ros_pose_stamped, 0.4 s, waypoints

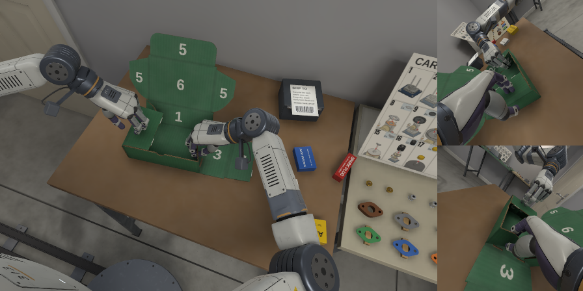R 513 -114 825, -9 25 -96, -11 96 26, 0, tips 12 43 124, 24 52 125, 7 57 125, -10 43 56, -22 42 50. L 495 79 884, 2 -4 -100, -11 99 -5, 34, tips 15 -21 124, 23 -68 124, 6 -73 125, -10 -41 66, -21 -39 59. Camera 189 -283 1513, 47 16 -87, 34 -94 1
right_pose: {position: {x: 0.5134, y: -0.1140, z: 0.8253}, orientation: {x: 0.059, y: -0.989, z: -0.128, w: 0.039}}
right_gripper: {position: 0.0000}
right_thumb: {thumb_x: 0.0123, thumb_y: 0.0426, thumb_z: 0.1239}
right_index: {index_x: 0.0241, index_y: 0.0516, index_z: 0.1249}
right_middle: {middle_x: 0.0071, middle_y: 0.0567, middle_z: 0.1253}
right_ring: {ring_x: -0.0103, ring_y: 0.0433, ring_z: 0.0560}
right_little: {little_x: -0.0221, little_y: 0.0423, little_z: 0.0505}
left_pose: {position: {x: 0.4945, y: 0.0787, z: 0.8843}, orientation: {x: -0.055, y: 0.998, z: -0.023, w: 0.007}}
left_gripper: {position: 0.0341}
left_thumb: {thumb_x: 0.0155, thumb_y: -0.0213, thumb_z: 0.1244}
left_index: {index_x: 0.0233, index_y: -0.0677, index_z: 0.1242}
left_middle: {middle_x: 0.0060, middle_y: -0.0731, middle_z: 0.1250}
left_ring: {ring_x: -0.0101, ring_y: -0.0406, ring_z: 0.0659}
left_little: {little_x: -0.0213, little_y: -0.0390, little_z: 0.0592}

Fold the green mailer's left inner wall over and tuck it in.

right_pose: {position: {x: 0.5143, y: -0.1149, z: 0.8191}, orientation: {x: 0.058, y: -0.989, z: -0.128, w: 0.043}}
right_thumb: {thumb_x: 0.0227, thumb_y: 0.0666, thumb_z: 0.1129}
right_index: {index_x: 0.0215, index_y: 0.0430, index_z: 0.1212}
right_middle: {middle_x: 0.0044, middle_y: 0.0357, middle_z: 0.1124}
right_ring: {ring_x: -0.0107, ring_y: 0.0425, ring_z: 0.0558}
right_little: {little_x: -0.0216, little_y: 0.0419, little_z: 0.0510}
left_pose: {position: {x: 0.4929, y: 0.1129, z: 0.8894}, orientation: {x: -0.061, y: 0.994, z: -0.086, w: 0.006}}
left_gripper: {position: 0.0332}
left_thumb: {thumb_x: 0.0146, thumb_y: -0.0229, thumb_z: 0.1247}
left_index: {index_x: 0.0234, index_y: -0.0718, index_z: 0.1261}
left_middle: {middle_x: 0.0061, middle_y: -0.0714, middle_z: 0.1256}
left_little: {little_x: -0.0214, little_y: -0.0392, little_z: 0.0597}
